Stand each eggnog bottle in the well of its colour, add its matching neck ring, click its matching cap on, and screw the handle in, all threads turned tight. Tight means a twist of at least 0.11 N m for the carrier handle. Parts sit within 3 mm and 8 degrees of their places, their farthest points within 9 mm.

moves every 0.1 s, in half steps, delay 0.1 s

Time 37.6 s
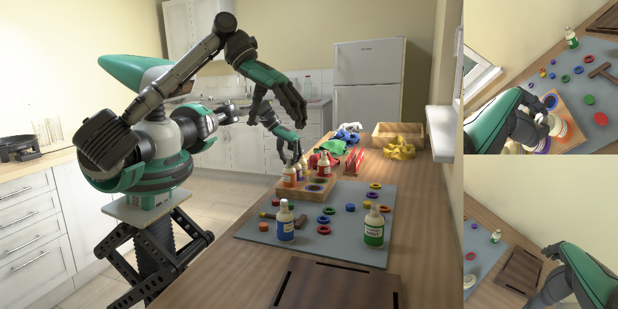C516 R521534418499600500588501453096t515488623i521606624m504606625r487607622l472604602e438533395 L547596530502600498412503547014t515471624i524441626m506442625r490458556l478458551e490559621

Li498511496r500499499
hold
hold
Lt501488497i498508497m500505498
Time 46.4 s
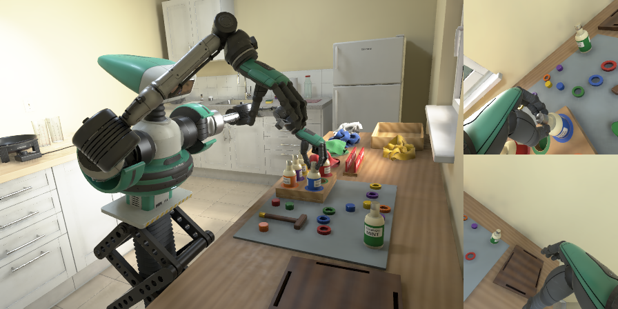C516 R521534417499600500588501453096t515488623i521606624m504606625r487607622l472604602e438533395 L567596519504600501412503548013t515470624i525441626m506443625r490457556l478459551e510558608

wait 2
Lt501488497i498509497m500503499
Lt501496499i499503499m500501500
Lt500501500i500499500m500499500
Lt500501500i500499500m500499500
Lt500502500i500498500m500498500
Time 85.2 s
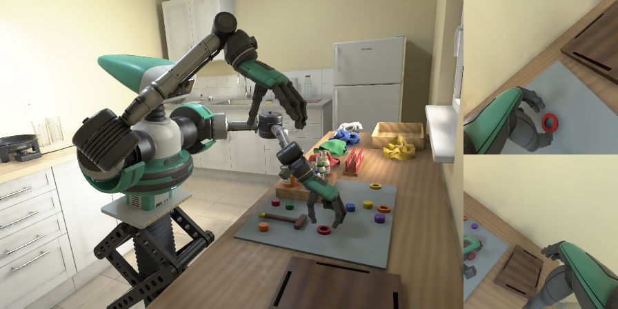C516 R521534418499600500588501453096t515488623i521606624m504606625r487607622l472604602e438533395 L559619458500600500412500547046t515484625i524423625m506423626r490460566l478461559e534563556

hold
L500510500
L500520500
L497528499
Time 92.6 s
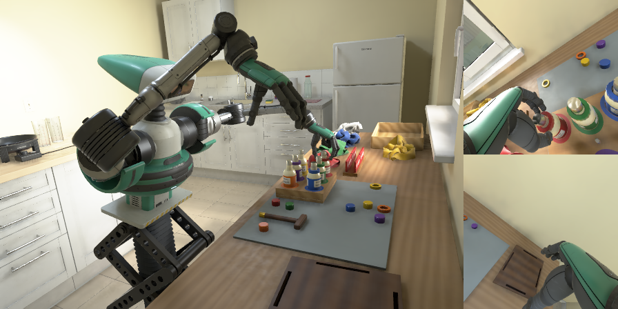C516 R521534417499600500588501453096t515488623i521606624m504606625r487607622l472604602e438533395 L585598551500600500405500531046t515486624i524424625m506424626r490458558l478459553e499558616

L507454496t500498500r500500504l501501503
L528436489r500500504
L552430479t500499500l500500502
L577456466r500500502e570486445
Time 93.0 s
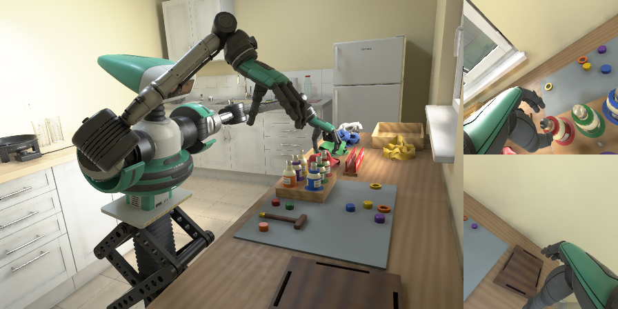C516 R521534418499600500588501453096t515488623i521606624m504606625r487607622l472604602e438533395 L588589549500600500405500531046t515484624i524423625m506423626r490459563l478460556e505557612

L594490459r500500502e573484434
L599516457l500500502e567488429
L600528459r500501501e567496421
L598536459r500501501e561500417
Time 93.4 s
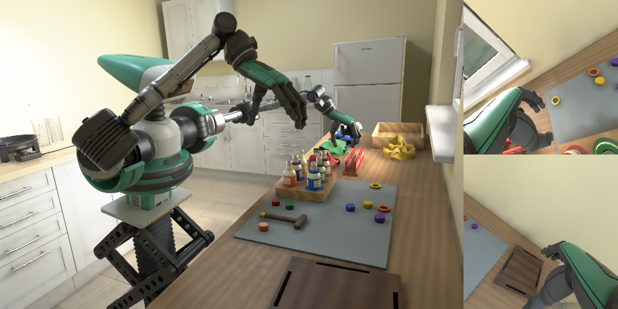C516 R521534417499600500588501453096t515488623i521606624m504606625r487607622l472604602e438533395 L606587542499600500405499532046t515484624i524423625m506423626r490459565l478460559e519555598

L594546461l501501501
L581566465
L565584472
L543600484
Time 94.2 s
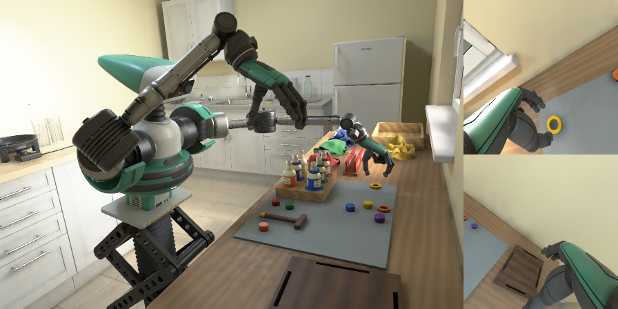C516 R521534418499600500588501453096t515488623i521606624m504606625r487607622l472604602e438533395 L629616532500600500405500532046t515484624i524423625m506423626r490460566l479461560e530564577

L498514501
hold
hold
L500510500
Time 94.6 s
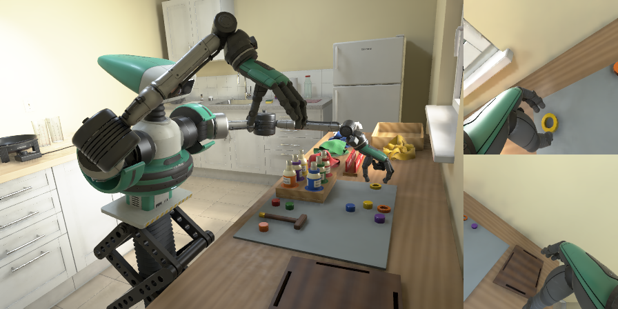C516 R521534417499600500588501453096t515488623i521606624m504606625r487607622l472604602e438533395 L629619532500600500405500532046t515484624i524423625m506423626r490460566l479461560e530565577

L500520500e499500498
L499528498
L499524498
L497518499
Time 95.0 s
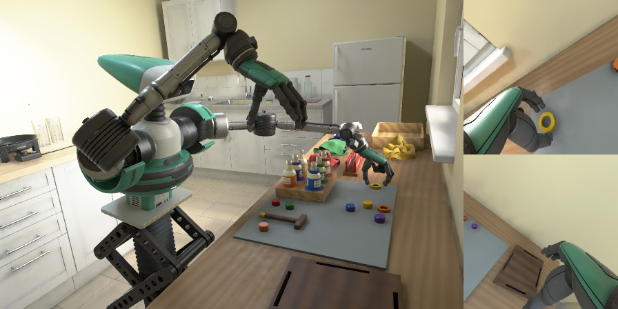C516 R521534418499600500588501453096t515488623i521606624m504606625r487607622l472604602e438533395 L629623532500600500405500532046t515484624i524423625m506423626r490460566l479461560e530566576

hold
hold
L501500502t500495500i499505500m500506500
hold
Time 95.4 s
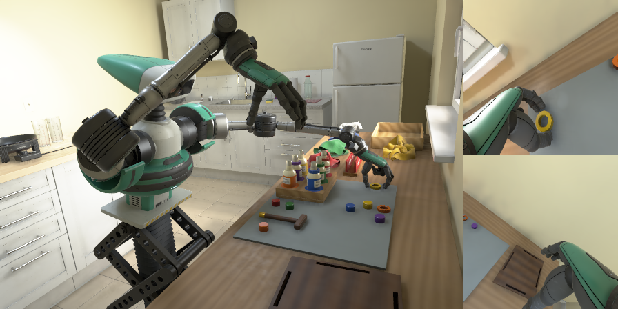C516 R521534417499600500588501453096t515488623i521606624m504606625r487607622l472604602e438533395 L628624532500600500405500532045t515483624i524423625m506423626r490460566l479461560e530566576

L501498502i500505500
Lt500495500i500505500m500506500
Li500505500m500506500
Lt500501500i500505500m500501500
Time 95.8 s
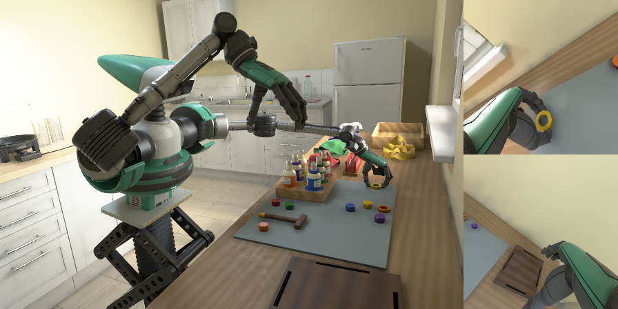C516 R521534417499600500588501453096t515488623i521606624m504606625r487607622l472604602e438533395 L629624532500600500405500532035t515480625i524430626m507430626r490460566l479461560e530566576

Lt500497500i500501500m500502499
Lt501490498i500502499m500504498r500500498l500499498
Lt501484497i499504499m500507498r500500497l501500497
L500496500t501483496i499506498m499507497l501500497
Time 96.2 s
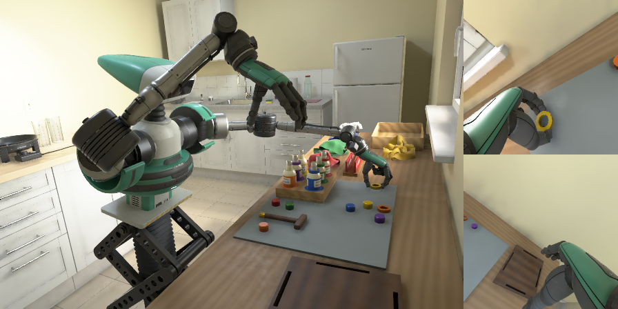C516 R521534417499600500588501453096t515488623i521606624m504606625r487607622l472604602e438533395 L629624532500600500405500532033t515478624i524430625m507430626r490460564l479461558e530566576

L500476500i499508498m499509497r500500497l501500497
L499452498t501485497r500500497
L497420499r500500497l500500498
L497398499r500500497l500500498
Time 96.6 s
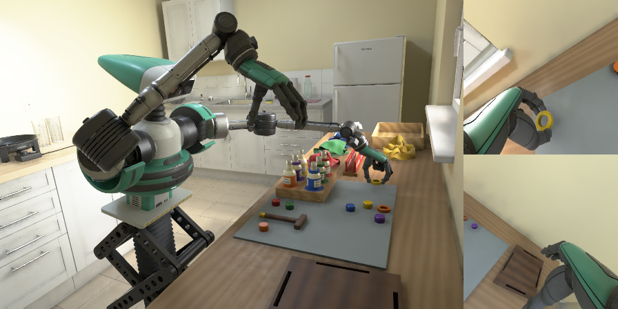C516 R521534418499600500588501453096t515488623i521606624m504606625r487607622l472604602e438533395 L629613532500600500405500532032t515478624i524431625m506430625r491460561l479461555e530563577

L492384503
L485386507r500499497l500499498e497456511
L464398518e485460539
L440414528
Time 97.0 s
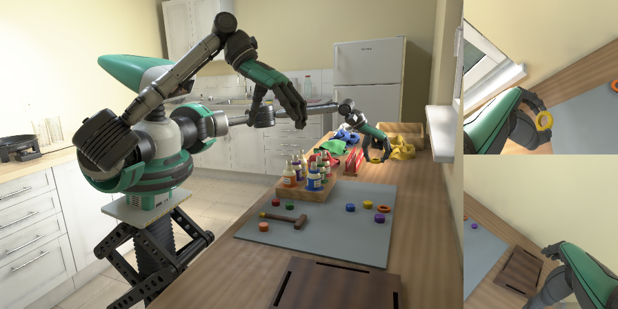C516 R521534417499600500588501453096t515488623i521606624m504606625r487607622l472604602e438533395 L624592534501600500405501531032t515478624i524431625m506430625r491459558l479460553e528555581

L416444540t500485497r499499498l500499499
L404466546
L396484549
L396490549i499507499m500508498r500498499l500499499
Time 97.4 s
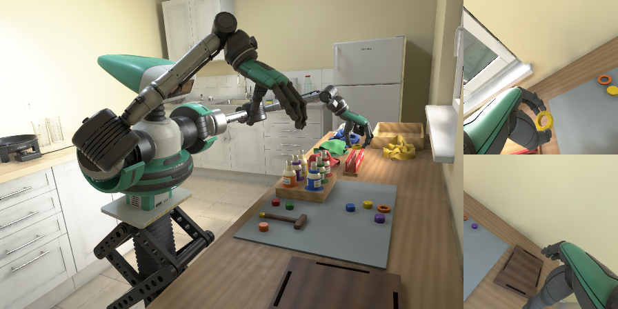C516 R521534418499600500588501453096t515488623i521606624m504606625r487607622l472604602e438533395 L605585543501600500405501531032t515478624i524431625m506430625r490459556l478459552e518555599

L394494550
L394494550
L394494550
L394494550
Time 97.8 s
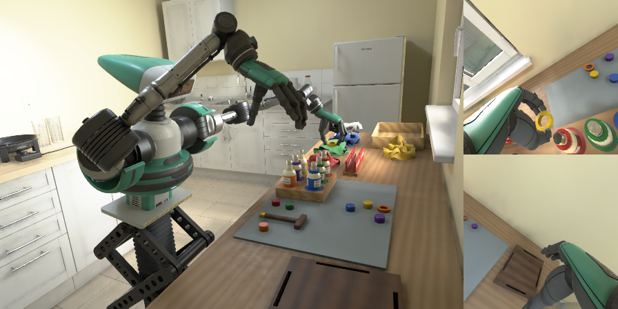C516 R521534417499600500588501453096t515488623i521606624m504606625r487607622l472604602e438533395 L587583552501600500405501531033t515478624i524431626m506430626r490457556l478458551e502557614

L394494548e414516552
L399496546
L421506536
L447518524
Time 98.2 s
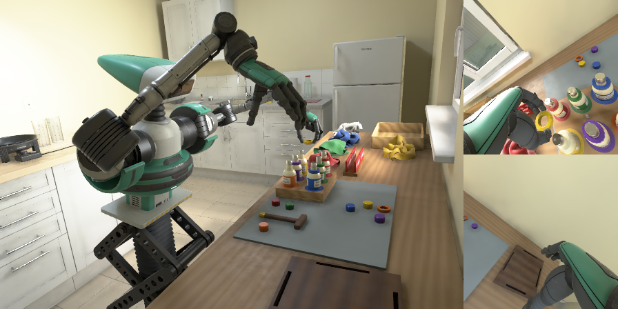C516 R521534418499600500588501453096t515488623i521606624m504606625r487607622l472604602e438533395 L566583561501600500405501531033t515478624i524431626m506430626r490457556l478458551e484560623

L474516511
hold
L500502500
hold
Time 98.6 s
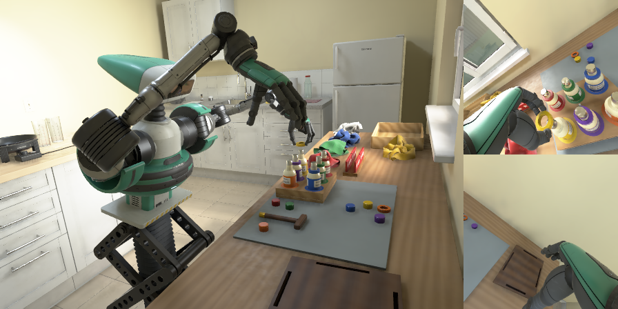C516 R521534417499600500588501453096t515488623i521606624m504606625r487607622l472604602e438533395 L564585562501600500405501531033t515478624i524431626m506430626r490457556l478458551e480561624

L500500500
L500508500
L500522500
L499532498
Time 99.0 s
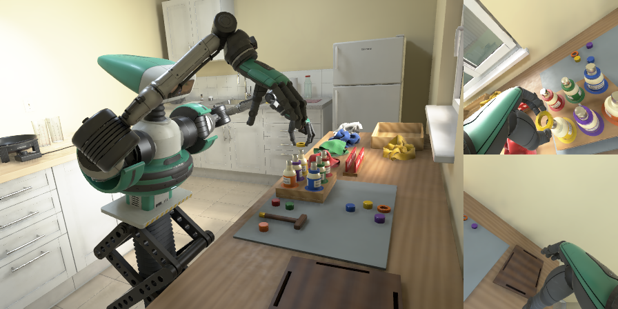C516 R521534418499600500588501453096t515488623i521606624m504606625r487607622l472604602e438533395 L564588562500600500405500531033t515478624i524431626m506430626r490457556l478458551e480561625

L499530498
L500532500
L500542500
L500542500
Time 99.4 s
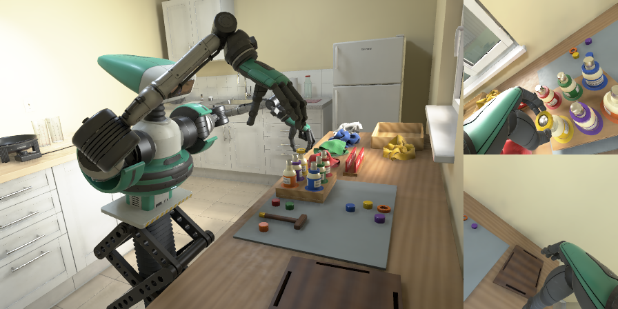C516 R521534417499600500588501453096t515488623i521606624m504606625r487607622l472604602e438533395 L564594562500600500405500532033t515478624i524431626m506430626r490457556l478458551e478561625

L500534500
L500518500e498510501
L498508501e501508497
hold
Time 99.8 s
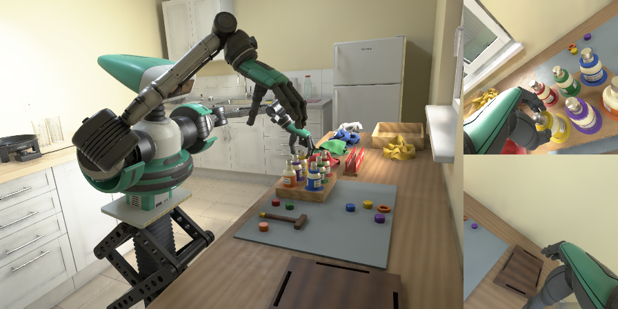C516 R521534417499600500588501453096t515488623i521606624m504606625r487607622l472604602e438533395 L564599562501600500405501531033t515478624i524431626m506430626r490457556l478458551e477562625

hold
hold
L501500502t501488498i499505499m500506498
Lt500496500i500502500m500502500
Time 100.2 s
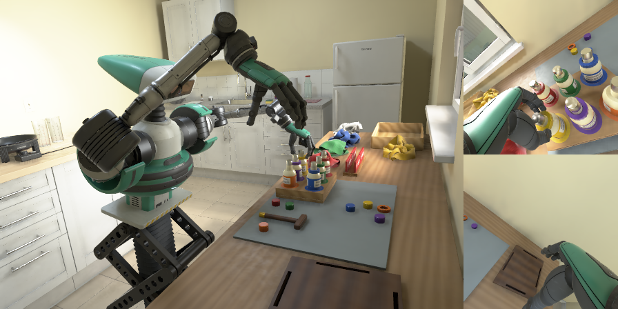C516 R521534417499600500588501453096t515488623i521606624m504606625r487607622l472604602e438533395 L564599562500600500405500531033t515478624i524431626m506430626r490457556l478458551e477562625

Lt500501500i500499500m500499500
Lt500501500i500499500
Lt500501500i500498500m500498500
Lt500502500i500497500m500497500
L500498500t500505500i500493500m500494500r500501501l500501501
L499492498r500501502
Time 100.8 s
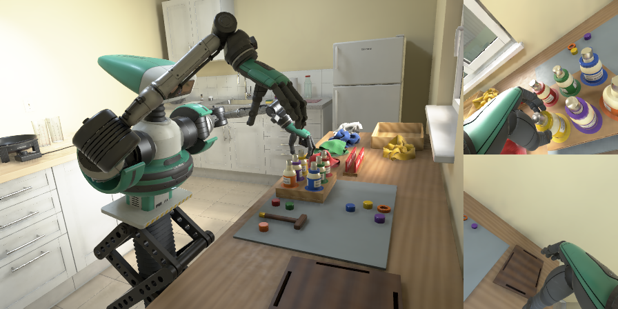C516 R521534418499600500588501453096t515488623i521606624m504606625r487607622l472604602e438533395 L564599562500600500405500531039t514481625i524428626m506427626r490457556l478458551e477562625

L499472498t500502500r500502506l501502505
L504452492r500501504l501501503
L515430476t501499500l501501506
L529422455r500502503
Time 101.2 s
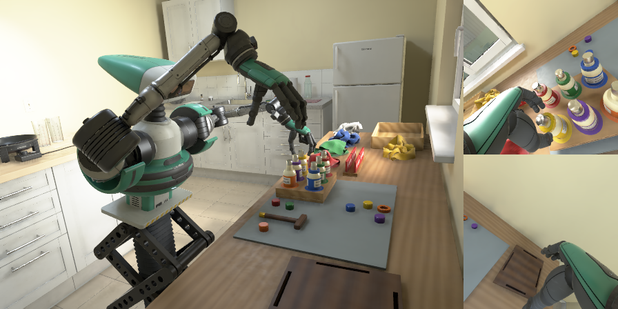C516 R521534418499600500588501453096t515488623i521606624m504606625r487607622l472604602e438533395 L565592561500600500405500531047t514485625i524423626m506423626r490459561l479460555e481561624

L546440430501492502500r500502503l500501504
L558470414501484502500r500501503l500500502
L563494403500484500500r500500502l500500501
L563504403499486498500
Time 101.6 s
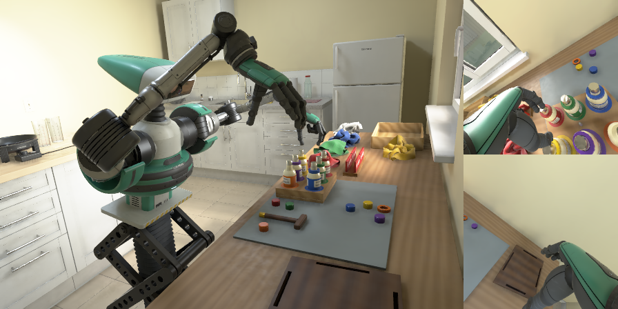C516 R521534417499600500588501453096t515488623i521606624m504606625r487607622l472604602e438533395 L576582544499600500403499524046t515484625i524423626m506423626r490461564l478461559e501557615

L564508405499486498500r500499501e589482426
L562510406500486500500r500499501e583482418
L564508405499488498500e573480415
L563512403499488498500e567488409
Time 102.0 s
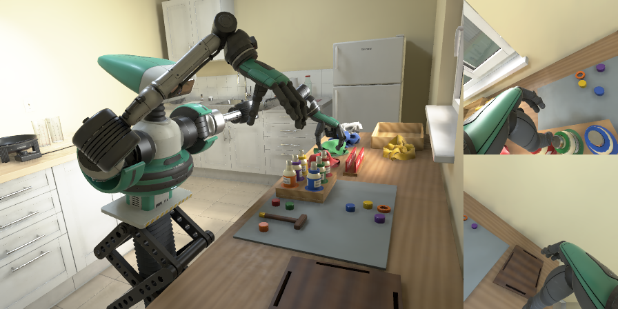C516 R521534418499600500588501453096t515488623i521606624m504606625r487607622l472604602e438533395 L589584525499600500401499515046t515484625i524423626m506423626r490460565l479461559e518554599

L566510405501488497500
L564512405501488497500
L564510405499488498500
L564510405499486498500
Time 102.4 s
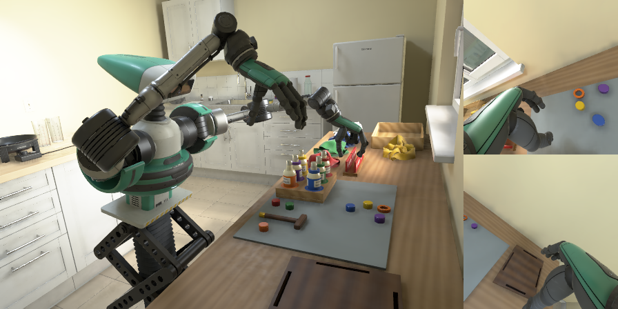C516 R521534417499600500588501453096t515488623i521606624m504606625r487607622l472604602e438533395 L600586508499600500400499508046t515484625i524423626m506423626r490460566l479461560e529552577

L562522408499486498500
L559538415499484498500
L547566432e508516403
L537588452e502526430
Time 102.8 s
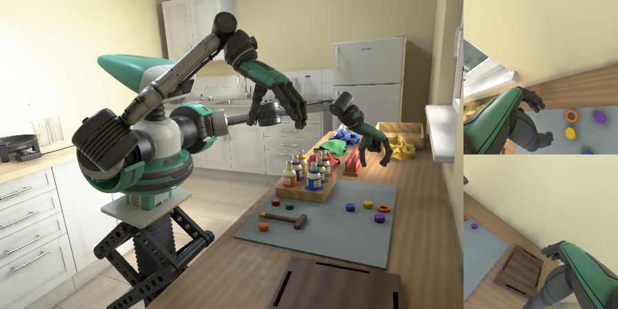C516 R521534417499600500588501453096t515488623i521606624m504606625r487607622l472604602e438533395 L612594488499600500400499497046t515484625i524423626m506423626r490460566l479461559e533554553

L522604476
L512608492
L504594501
L501570504
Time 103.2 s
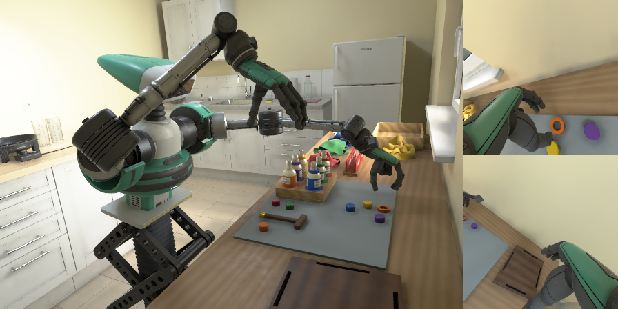C516 R521534417499600500588501453096t515488623i521606624m504606625r487607622l472604602e438533395 L615612485499600500400499497046t515484625i524423626m506423626r490460566l479461560e533562548

L499536503
hold
L500500500
hold
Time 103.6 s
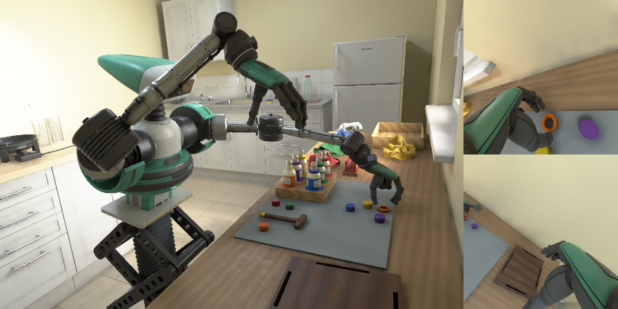C516 R521534417499600500588501453096t515488623i521606624m504606625r487607622l472604602e438533395 L615619485500600499400500497046t515484625i524423626m506423626r490460566l479461560e533564548

hold
L500510500
L500520500
L498528501
L497524499
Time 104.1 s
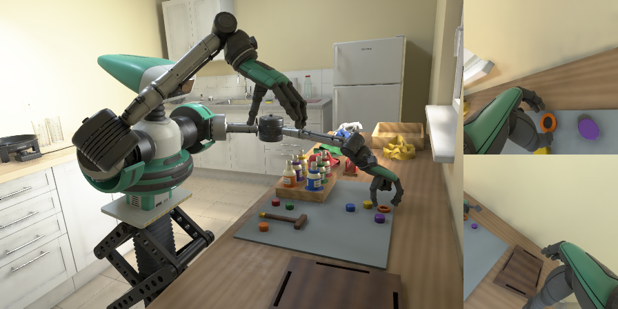C516 R521534417499600500588501453096t515488623i521606624m504606625r487607622l472604602e438533395 L615622485500600499400499497046t515484625i524423626m506423626r490460566l479461560e533566548

L497516499
hold
hold
Lt500497500i500504500m500504500
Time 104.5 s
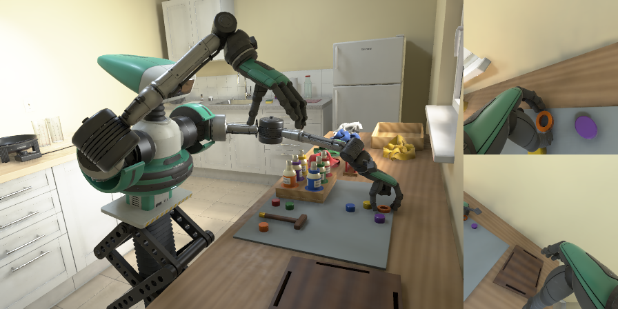C516 R521534417499600500588501453096t515488623i521606624m504606625r487607622l472604602e438533395 L615624485500600499400500497046t515484625i524423626m506423626r490460566l479461559e533567548

Lt500494500i500506500m500506500
Li500506500
Lt500495500i500506500m500506500
Lt500495500i500506500m500506500
Lt500500499i500501499m500506499
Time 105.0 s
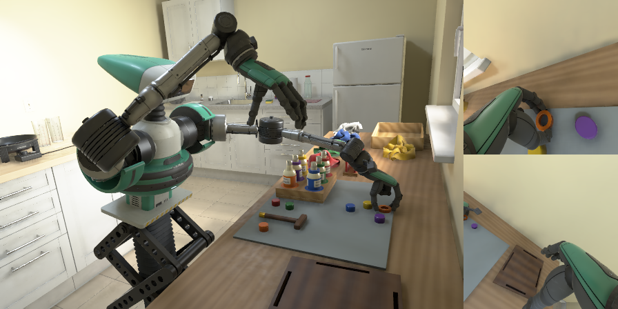C516 R521534417499600500588501453096t515488623i521606624m504606625r487607622l472604602e438533395 L615624485500600499400500497036t515479625i524429626m506428626r490460566l479461560e533567548

Lm500507499
Lt500495499i499505499m500502499
Lt501488498i499508499m500503498r500500499l500500499
L500500500t501482497i499509499m500505498r500500497l501500497
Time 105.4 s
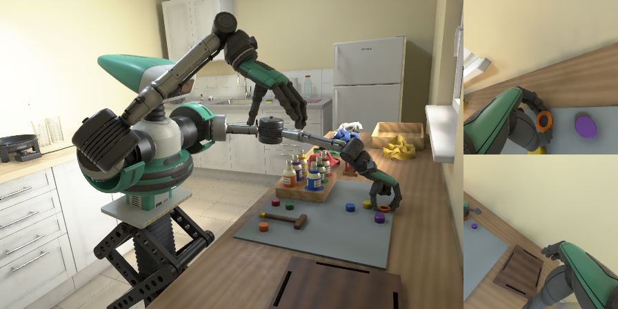C516 R521534417499600500588501453096t515488623i521606624m504606625r487607622l472604602e438533395 L615624485500600499400500497034t515480624i524430625m506431626r490460566l479461559e533567548

L500496500t501482496i499509498m500507498
L498474501r500500497
L495446504t502483497i499510498r500500497l501500498e503472516
L479416513t502484497l500500498e504458539
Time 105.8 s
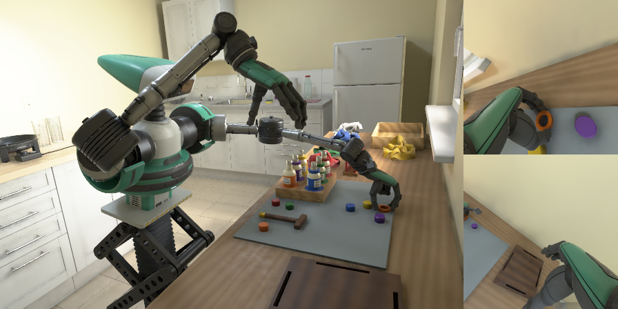C516 R521534417499600500588501453096t515488623i521606624m504606625r487607622l472604602e438533395 L615621485500600499400500497032t514478624i524431626m506431625r490460562l479461557e533564549

L463402527r500500497l500500498e503454560
L442404540502510499500r500500497l500500498
L426420550502522499500
L414434558501526502500r499499498l500499498
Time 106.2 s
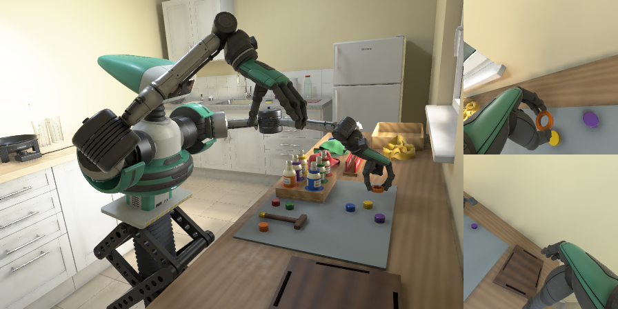C516 R521534417499600500588501453096t515488623i521606624m504606625r487607622l472604602e438533395 L606604490501600500400501501032t514478624i524431626m506431625r491460559l479461554e533557565

L409442562499524503500
L405448563501520502500e464486602
L404448561501520502500r500499499l500499499e458486596
L404448561501522502500e452490592
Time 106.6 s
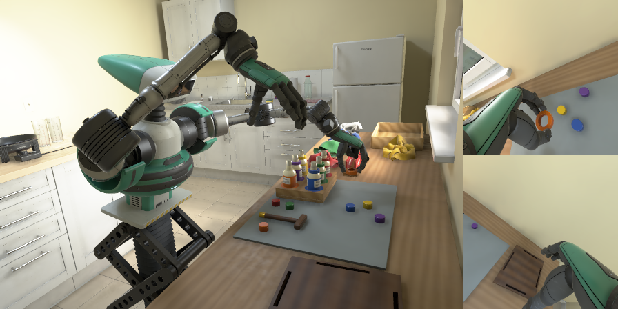C516 R521534418499600500588501453096t515488623i521606624m504606625r487607622l472604602e438533395 L588592502501600500401501517032t514478624i524431626m506431625r490459557l478460552e526554586

L405450563501522502500e448492585
L405448563501522502500t503484496r500499499l500499499
L405446563501522502500
L403450564501522502500
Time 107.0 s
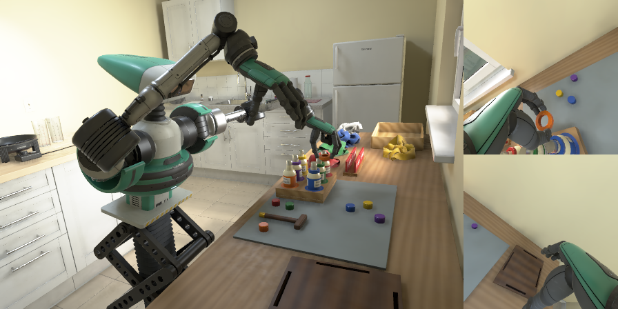C516 R521534418499600500588501453096t515488623i521606624m504606625r487607622l472604602e438533395 L570582515501600499405501531032t515478624i524431626m506431625r490458556l478458551e515553603

L405456563501522502500
L412484558501522502500
L422518551501518502500
L450546533
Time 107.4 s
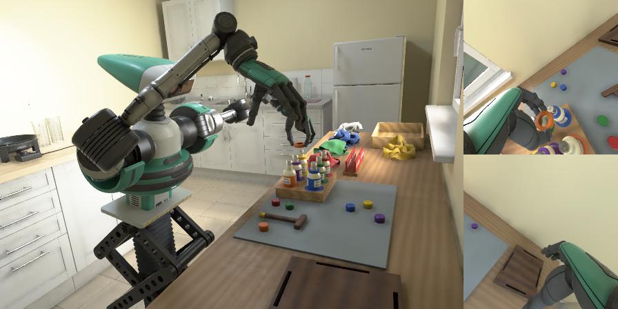C516 R521534417499600500588501453096t515488623i521606624m504606625r487607622l472604602e438533395 L551576527501600499411501545032t516478624i524431626m506431625r490458556l478458551e500556616

L476556516501504502500
L493540504
hold
hold
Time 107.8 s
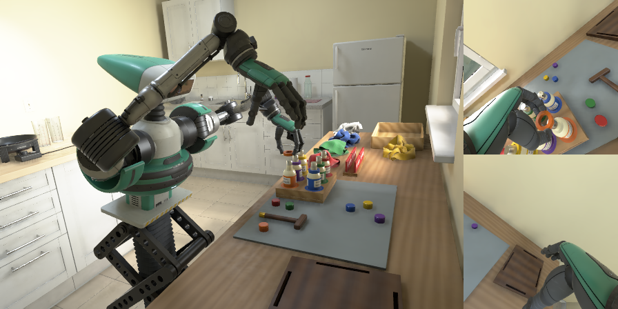C516 R521534417499600500588501453096t515488623i521606624m504606625r487607622l472604602e438533395 L546585530500600500412501547032t516478624i524431626m506431625r490458556l478458551e494558619

hold
L501514502
L503528501
L502534499t501484497i498511497m500505499r500499500
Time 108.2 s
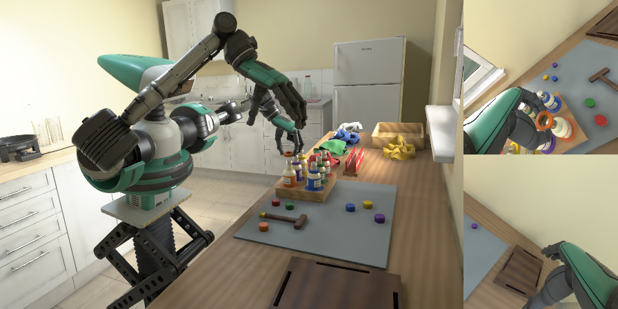C516 R521534418499600500588501453096t515488623i521606624m504606625r487607622l472604602e438533395 L546587530500600500412500547032t516478624i524431626m506431625r490458556l478458551e493558619

L500530500
L498538501
L498544501e494510506
L500538500
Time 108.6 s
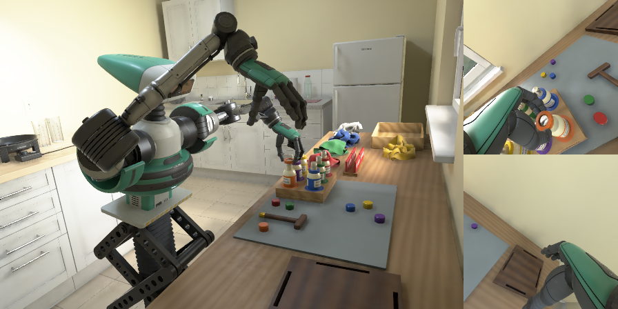C516 R521534417499600500588501453096t515488623i521606624m504606625r487607622l472604602e438533395 L546594530500600500412500547033t515479624i524431626m506431626r490457556l478458551e492559620

L502526499
hold
L498504501
L498500501
